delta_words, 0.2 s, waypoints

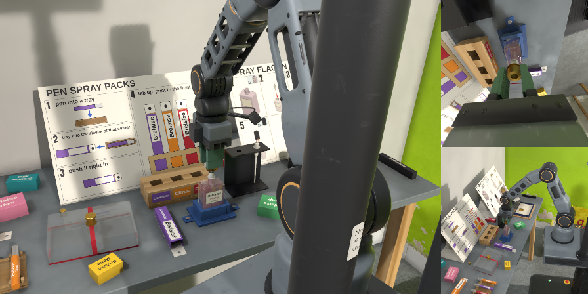R -15 434 812, 0 100 1, 42 0 -91, 24. Base. Camera 586, 1 44 90, 100 -1 0

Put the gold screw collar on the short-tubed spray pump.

R left 1 down 2 close 24 B500500500
